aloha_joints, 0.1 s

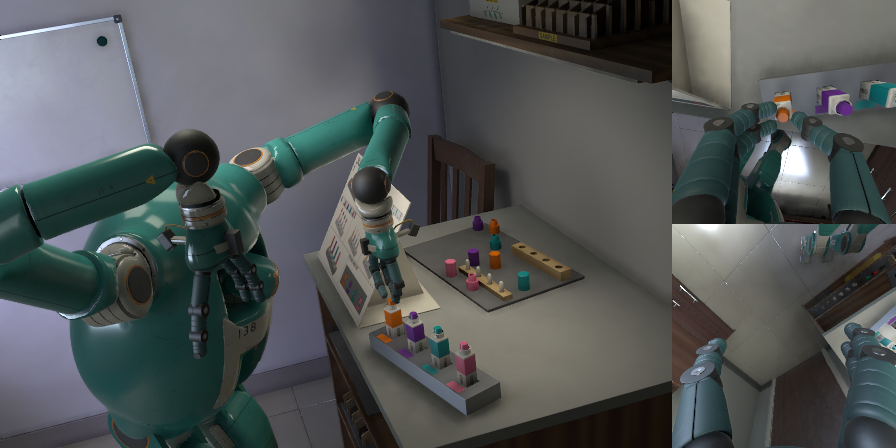R joints 30 125 19 119 135 -96 -47, 307 -314 346, 0 0 -100, 0 100 0, 126, tips 0 -75 146, 12 74 147, -12 74 147. L joints 109 70 -85 133 -86 81 38, 362 168 131, 4 6 -100, 68 -74 -2, 15, tips 0 17 146, 12 -16 147, -12 -15 146. Torso joints 441. Base. Camera 861 -1082 832, -40 84 -37, 92 37 -14
[1.907, 1.226, -1.483, 2.320, -1.494, 1.412, 0.669, 0.12, 0.000, 0.017, 0.146, 0.012, -0.016, 0.147, -0.012, -0.015, 0.146, 0.526, 2.187, 0.326, 2.081, 2.355, -1.676, -0.821, 1.00, 0.000, -0.075, 0.146, 0.012, 0.074, 0.147, -0.012, 0.074, 0.147, 0.441, 0.000, 0.000, 0.000]

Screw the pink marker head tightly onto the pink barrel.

[1.903, 1.266, -1.469, 2.238, -1.456, 1.428, 0.576, 0.32, 0.000, 0.029, 0.145, 0.012, -0.028, 0.146, -0.012, -0.028, 0.146, 0.521, 2.191, 0.327, 2.080, 2.356, -1.673, -0.823, 1.00, 0.000, -0.075, 0.146, 0.012, 0.074, 0.147, -0.012, 0.074, 0.147, 0.441, 0.000, 0.000, 0.000]
